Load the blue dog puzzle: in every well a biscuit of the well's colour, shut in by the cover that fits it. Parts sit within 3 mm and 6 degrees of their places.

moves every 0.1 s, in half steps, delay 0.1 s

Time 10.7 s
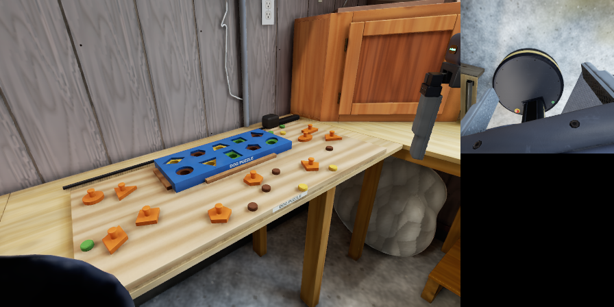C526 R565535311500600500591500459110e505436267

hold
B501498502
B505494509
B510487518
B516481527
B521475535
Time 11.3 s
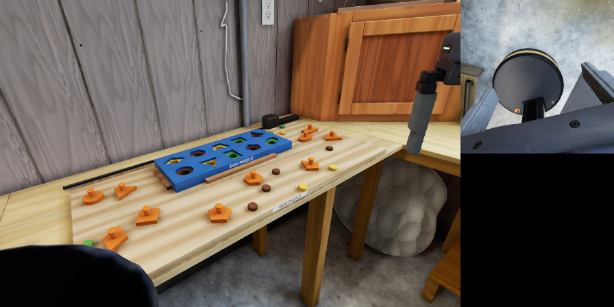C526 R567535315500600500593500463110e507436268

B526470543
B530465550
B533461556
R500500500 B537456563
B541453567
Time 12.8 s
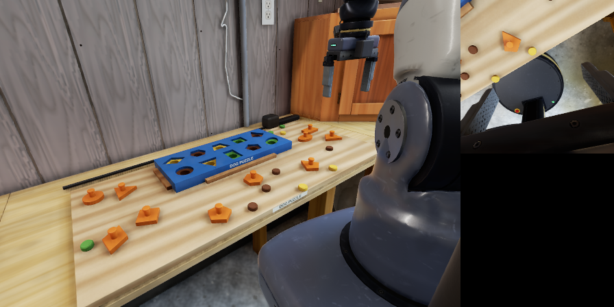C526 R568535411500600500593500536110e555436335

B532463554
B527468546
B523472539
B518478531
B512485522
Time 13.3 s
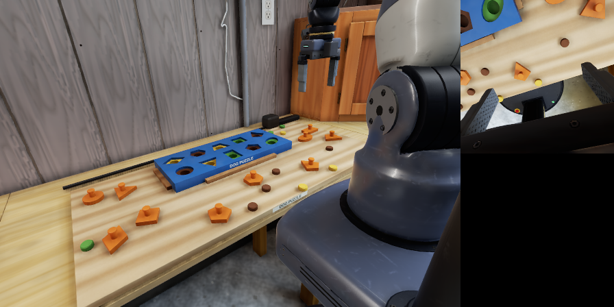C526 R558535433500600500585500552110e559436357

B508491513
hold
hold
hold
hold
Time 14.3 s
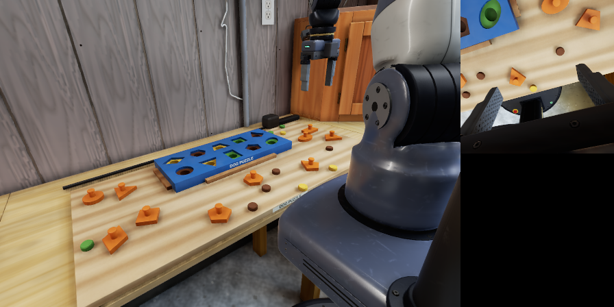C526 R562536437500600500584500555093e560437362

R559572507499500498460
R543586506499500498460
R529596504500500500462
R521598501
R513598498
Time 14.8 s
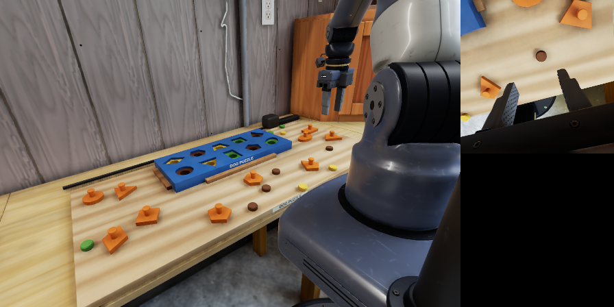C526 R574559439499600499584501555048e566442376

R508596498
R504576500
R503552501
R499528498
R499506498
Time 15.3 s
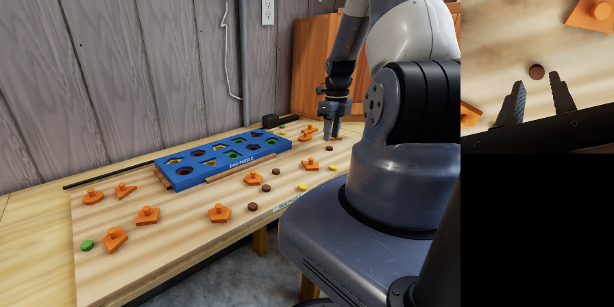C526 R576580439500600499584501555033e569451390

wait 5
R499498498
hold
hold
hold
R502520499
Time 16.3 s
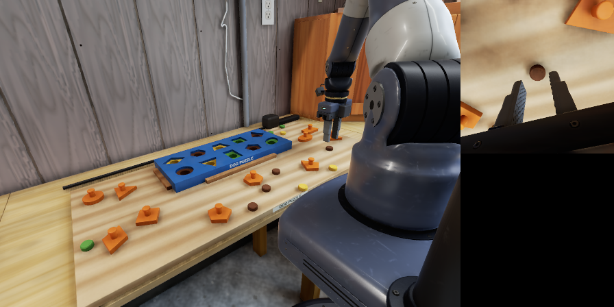C526 R576580439500600500584500555033e568452391

R502540499
R499536498
R499522498502500499500
R499510498
hold
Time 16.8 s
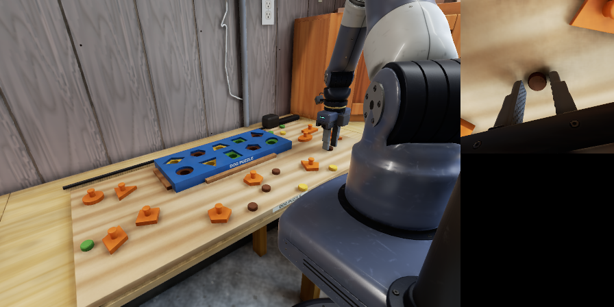C526 R576587438500600500584500555033e569456395

hold
R500498500500500500487
hold
hold
hold
R501496497
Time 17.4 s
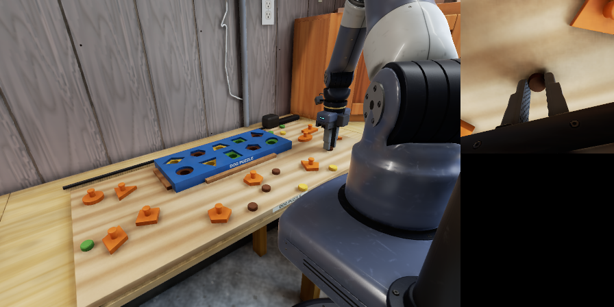C526 R576587439500600500584500555021e569456395

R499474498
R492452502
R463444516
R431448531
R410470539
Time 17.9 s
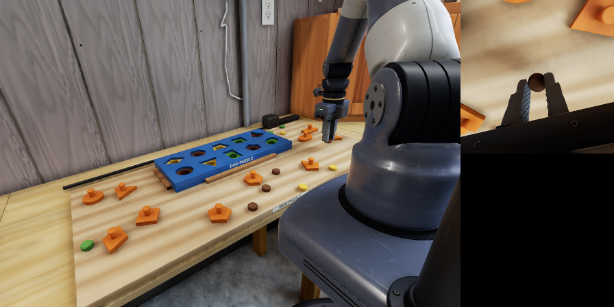C526 R572579440500600500584500555021e566451390

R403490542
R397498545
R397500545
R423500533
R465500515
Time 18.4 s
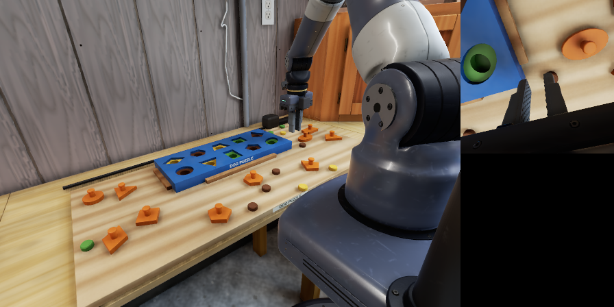C526 R546575452501600500584499555020e553455394

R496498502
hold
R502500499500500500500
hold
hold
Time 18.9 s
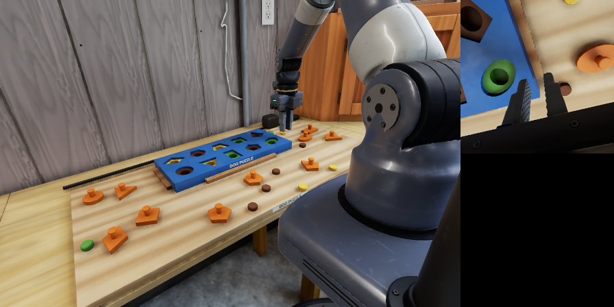C526 R541575454500600500584500555020e550456395

R499498498
hold
R505498497500500500513
R522498490
R538500482501496502500
R557506475501484502500
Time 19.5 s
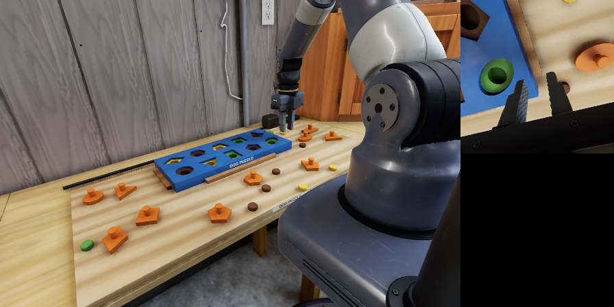C526 R543575454501600500584500555031e551456395

R562514472500476500500
R547522477500476500500
R525522488500482500500
R511512495
hold
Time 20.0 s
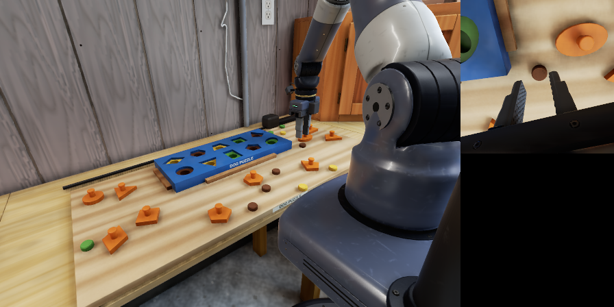C526 R555579448499600500573500569033e557455395

hold
R500522500
R500542500499500498500
R500538500
R500520500
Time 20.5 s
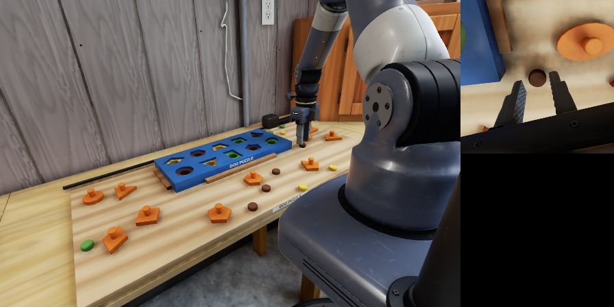C526 R555585448500600499572500569033e557458398

R501508497
hold
hold
R500500500500500500487
hold
hold
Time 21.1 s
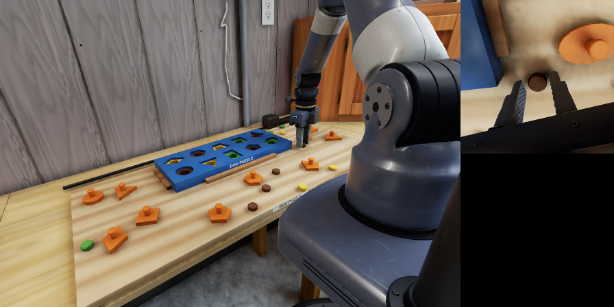C526 R555587448500600500572500569031e557459400

hold
R502494499
R500478500
R494458501
R471448509
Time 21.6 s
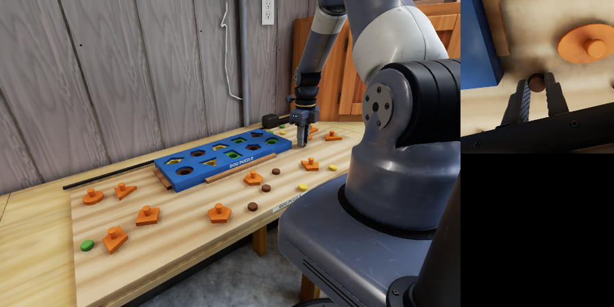C526 R555586448500600500572500569021e557458399

R447448523
R429464532
R421482534
R415494536
R415500536
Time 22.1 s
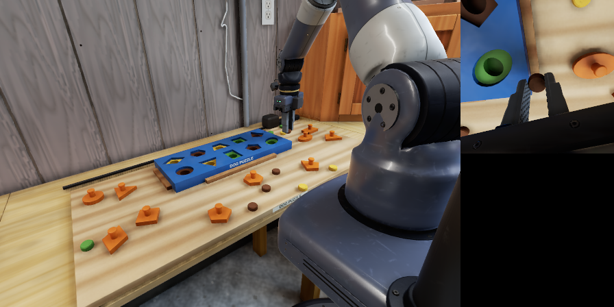C526 R540575455501600500572500569021e550456396

R417502535
R420504532
R435510527
R456512519
R480508510
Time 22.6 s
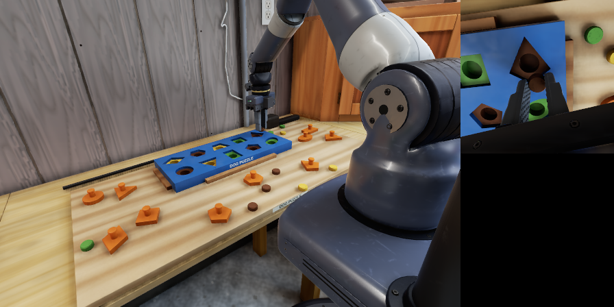C526 R519576465501600499572500569021e539465401

hold
hold
hold
R501498497
hold
R501504497
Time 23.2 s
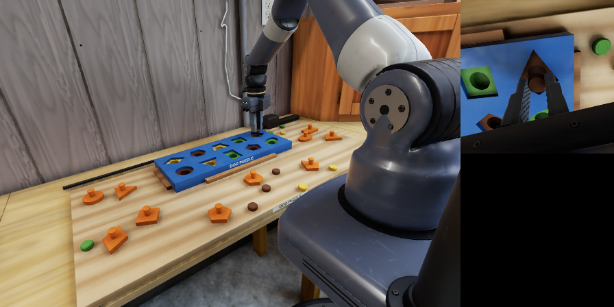C526 R516578466501600500572500569021e537467402

R502514499501500502500
R502518499
R501514497
R499508498500500500507
hold
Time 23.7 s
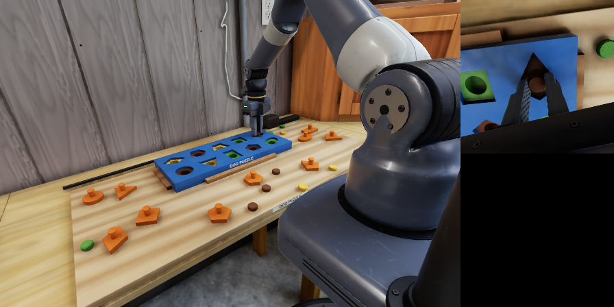C526 R516581466500600500572500569021e537468404

R502498499
hold
hold
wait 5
R504478500
R510462506
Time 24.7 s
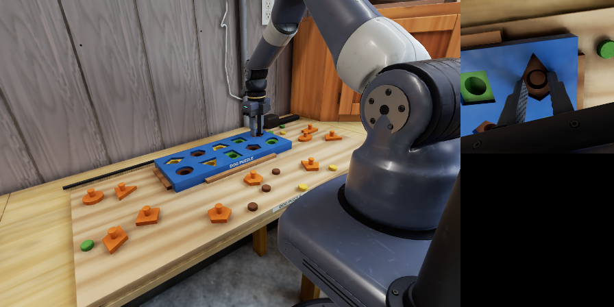C526 R516581466500600500572500569028e537469404

R529472533
R551492560
R564500573
R564498573502500499505
R564500573
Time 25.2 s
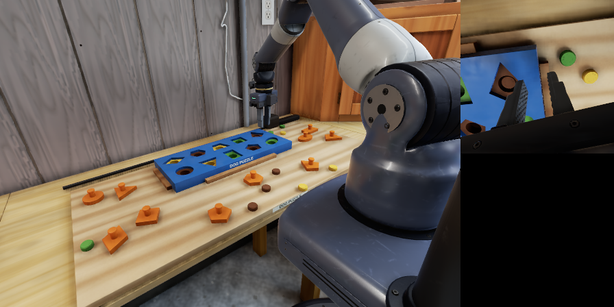C526 R524576475500600500572500569028e542472408

R564502573
R563504572
R561508571
R546514553
R530516534
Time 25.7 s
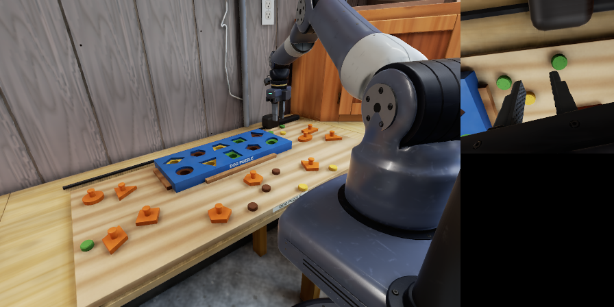C526 R543577497500600500572500569033e551488418

R515508517
hold
hold
hold
hold
R501520497
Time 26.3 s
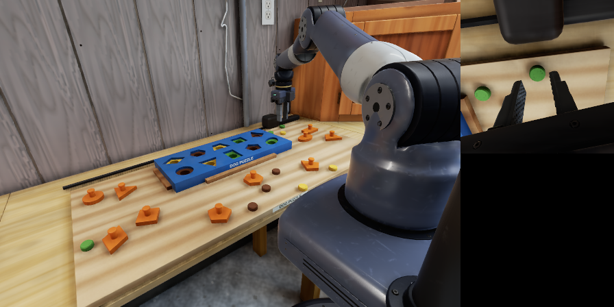C526 R548580502500600500572500569033e553495421

R501538497
R501536497
R502520499
R501508497
hold
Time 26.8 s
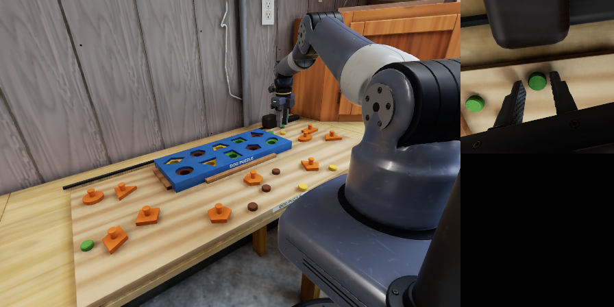C526 R548587502500600500572500569033e553499422

hold
R500498500500500500486
hold
hold
hold
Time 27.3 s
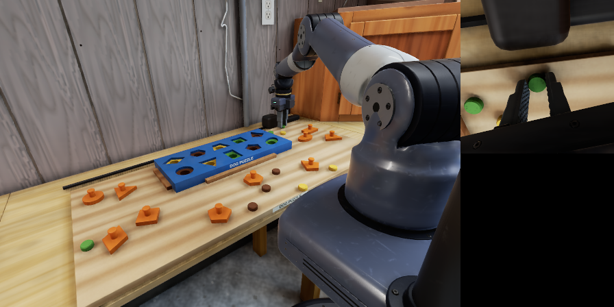C526 R548587502500600500572500569022e553499423

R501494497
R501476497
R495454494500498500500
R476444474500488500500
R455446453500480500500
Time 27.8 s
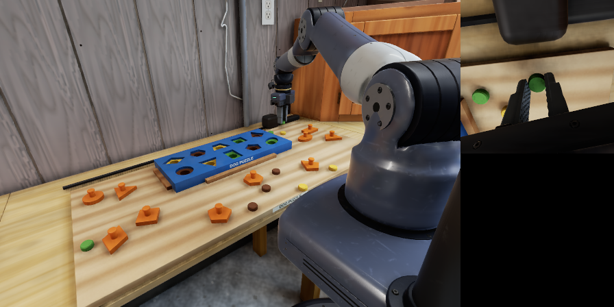C526 R547581501500600500571500570021e553496422

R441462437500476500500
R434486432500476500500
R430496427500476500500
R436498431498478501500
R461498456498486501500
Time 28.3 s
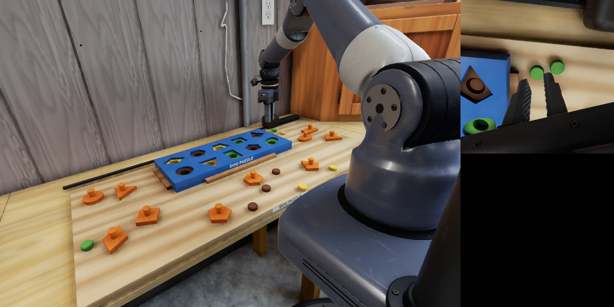C526 R529575484500600500554499584019e545477412

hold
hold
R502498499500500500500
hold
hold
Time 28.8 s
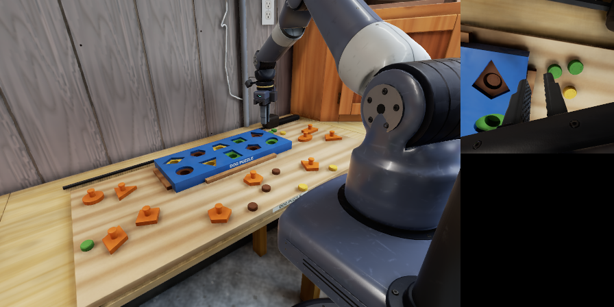C526 R526575480500600500550500587019e542474409

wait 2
R513498509500500500514
R524500522501498502500
R524500522501484502500
R518500514500470500500
R514500511500464500500
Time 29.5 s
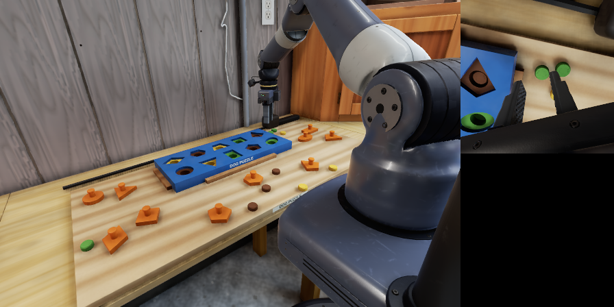C526 R530575484500600500545500589033e544476411

R512500512500462500500
R514500511502462499500
R514500511502464499500
R514502511500462500500
R511504510500464500500
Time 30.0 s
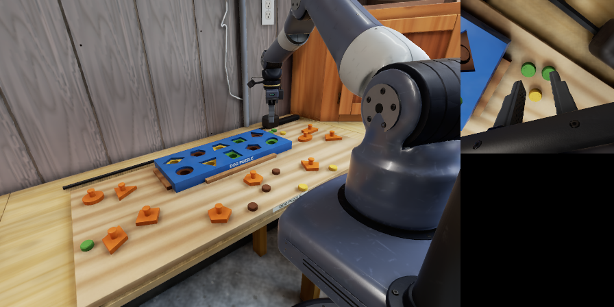C526 R534576488500600500508500600033e546478413

R511506510500464500500
R511508510500462500500
R511510508501464502500
R509512505501466502500
R505510502502470499500
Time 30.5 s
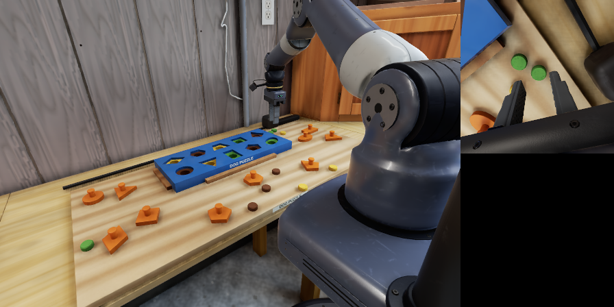C526 R536578491500600500473500596033e548482415

R503506501502476499500
R500502500500488500500
hold
R501500497500500500500
hold
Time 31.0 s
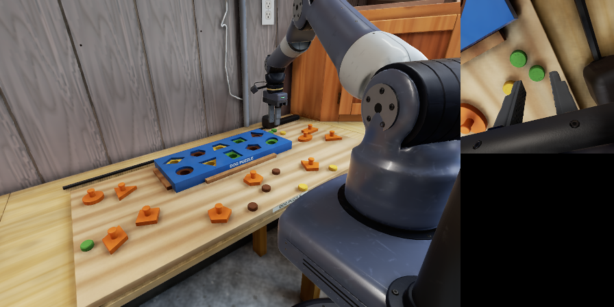C526 R537580491500600500460500591033e548484416

R502502499
R500518500
R501536497
R501534497
R501520497
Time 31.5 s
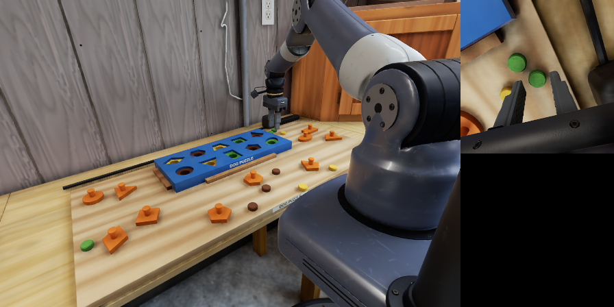C526 R537586491500600500460500591033e548486417

R501508497
hold
hold
R500498500500500500486
hold
hold
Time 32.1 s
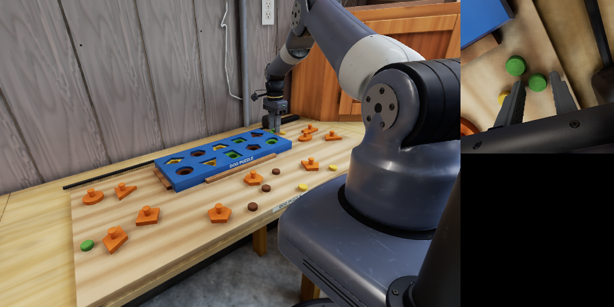C526 R537587491500600500460500591030e548488418

R501498497
R500484496
R498462496
R482448480500498500500
R456446455500492500500
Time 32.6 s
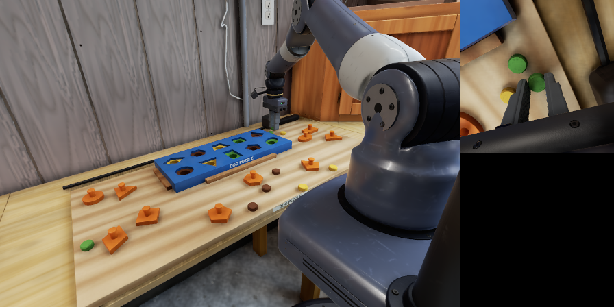C526 R537584491500600500460500591021e548485417

R435458434500490500500
R426478425500490500500
R422492422500490500500
R422496420500490500500
R423500419500490500500
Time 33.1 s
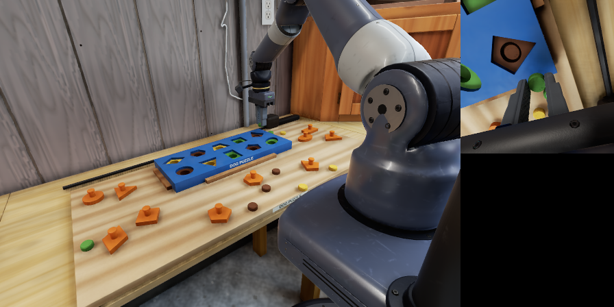C526 R519575474500600500452500588021e539470406

R423504419500490500500
R433506430498490501500
R452510450498492501500
R473510471
R489504487501498502500
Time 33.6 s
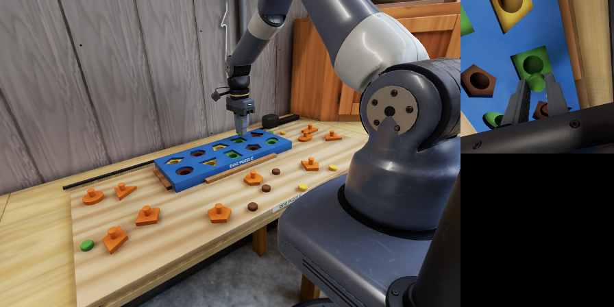C526 R500577455500600500444500583021e529464397

hold
R502498499
hold
R500504500
R500512500
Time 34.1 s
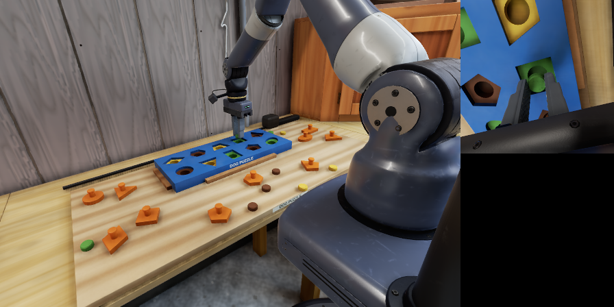C526 R499578454500600500444500583021e528464396

R502518499
R502520499
R502516499
R502510499
R502504499500500500503
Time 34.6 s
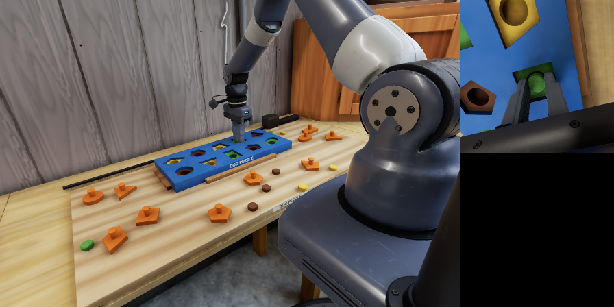C526 R498583454500600500444500583021e527467398

R502502499
hold
hold
hold
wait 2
R502478499
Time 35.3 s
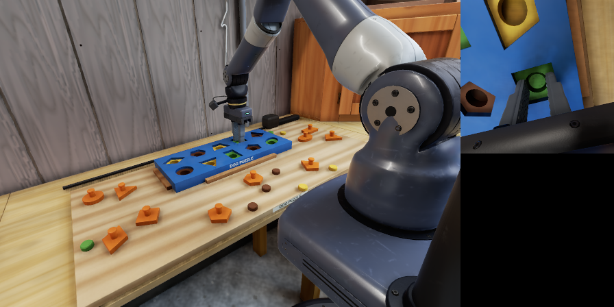C526 R498583454500600500444500583024e527467398

R508460503500502500500
R530468525500512500500
R556486551500524500500
R567498561500530500500
R569498560500530500509
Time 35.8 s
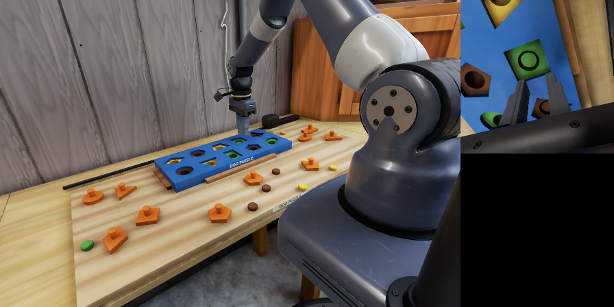C526 R505577460500600500452500588024e532466399

R569500560500530500500
R567502561500530500500
R570502562500530500500
R565504557500528500500
R550508545502524499500
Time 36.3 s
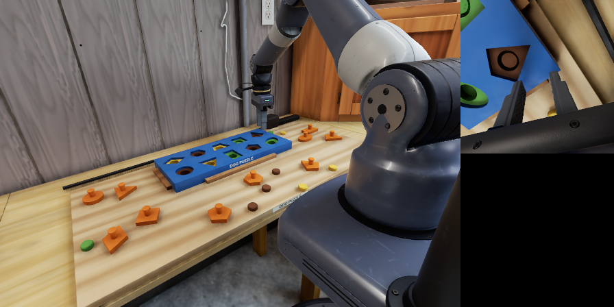C526 R524578477500600500479500598033e541473408

R534510530502520499500
R519506515
hold
hold
hold
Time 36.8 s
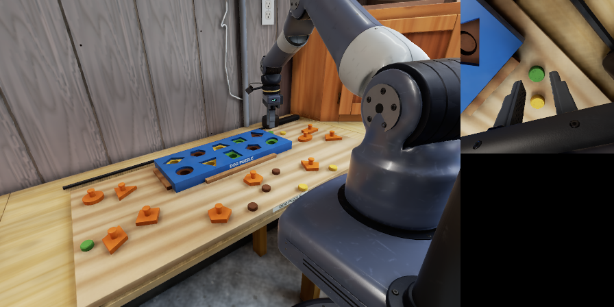C526 R532580484500600500493500600033e545478413

hold
R501518497
R503538496
R503536496
R501520497
hold
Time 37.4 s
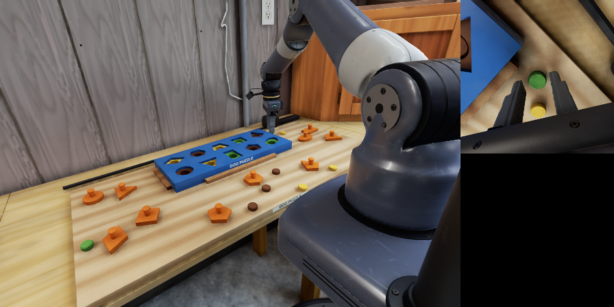C526 R532586484500600500493500600033e545481414

R500502500
R502500499500500500486
hold
R501498497
hold
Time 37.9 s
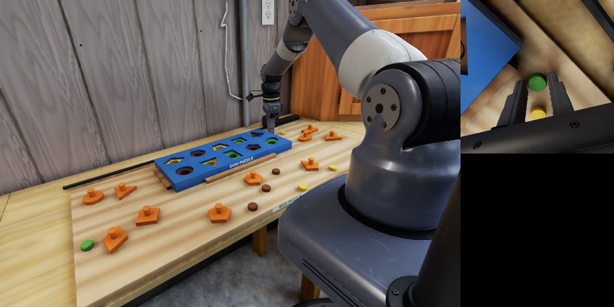C526 R532587484500600500492500600024e545482414

R499494498
R501476497
R500456491500504500500
R498446463500514500500
R492448433500526500500
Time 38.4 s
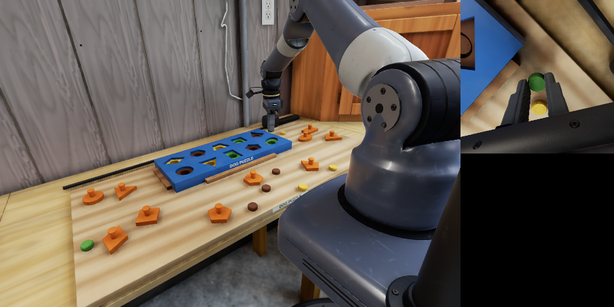C526 R532583483500600500494500600021e545479413

R491464411500532500500
R491486402500532500500
R492498400498532501500
R489502403498532501500
R492508424500526500500
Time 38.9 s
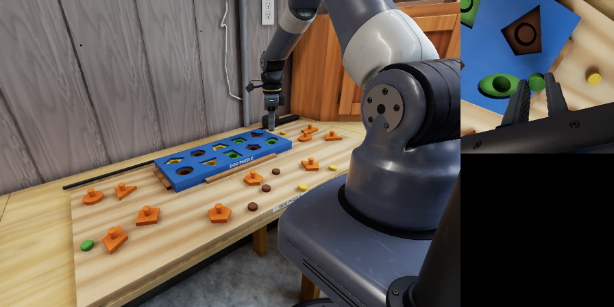C526 R529575460500600500522500598021e544460399

R496512446499520498500
R499508474497512499500
hold
hold
hold
